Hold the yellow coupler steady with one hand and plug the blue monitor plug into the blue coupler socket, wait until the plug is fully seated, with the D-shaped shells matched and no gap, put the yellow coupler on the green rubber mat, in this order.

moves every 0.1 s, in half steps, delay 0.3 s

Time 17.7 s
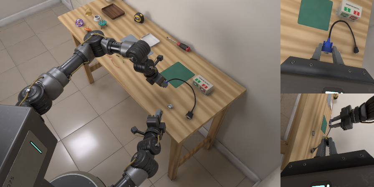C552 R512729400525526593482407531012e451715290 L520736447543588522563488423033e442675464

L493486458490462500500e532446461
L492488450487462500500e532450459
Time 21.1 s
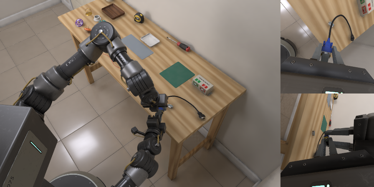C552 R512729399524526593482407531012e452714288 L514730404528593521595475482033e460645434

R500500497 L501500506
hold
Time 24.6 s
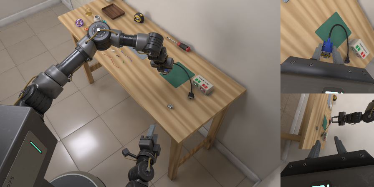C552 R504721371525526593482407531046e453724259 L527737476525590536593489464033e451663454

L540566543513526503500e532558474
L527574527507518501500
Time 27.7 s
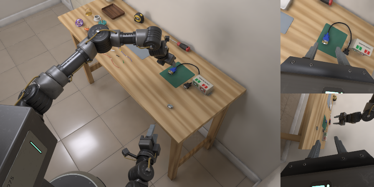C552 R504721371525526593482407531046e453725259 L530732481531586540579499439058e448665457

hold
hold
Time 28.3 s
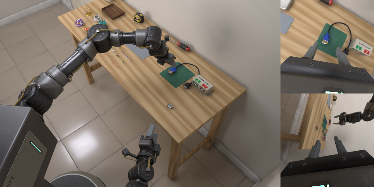C552 R504721371525526593482407531046e453725259 L530732481532586540579499439061e448665458

hold
hold
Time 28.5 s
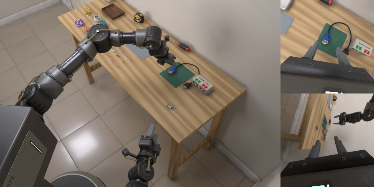C552 R504721371525526593482407531046e453725259 L530732481531586540579499439061e448665457

hold
hold
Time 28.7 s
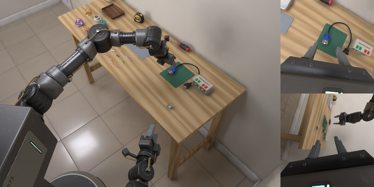C552 R504721371525526593482407531046e453725259 L530732481531586540579499439061e448665457

hold
hold
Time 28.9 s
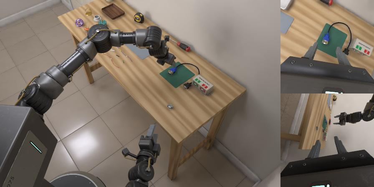C552 R504721371525526593482407531046e453725259 L530732481531586540579499439061e448665457

hold
hold
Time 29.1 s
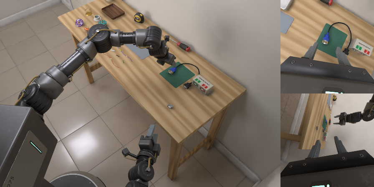C552 R504721371525526593482407531046e453725259 L530732481531586540579499439061e448665457

hold
hold
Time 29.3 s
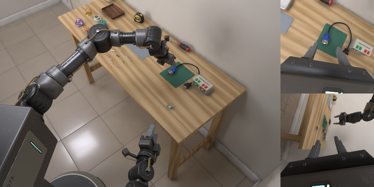C552 R504721371525526593482407531046e453725259 L530732481531586540579499439061e448665457

hold
hold
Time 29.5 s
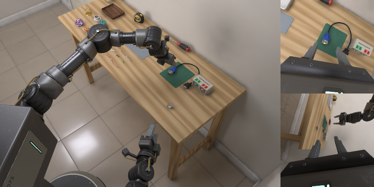C552 R504721371525526593482407531046e453725259 L530732481531586540579499439061e448665457

done
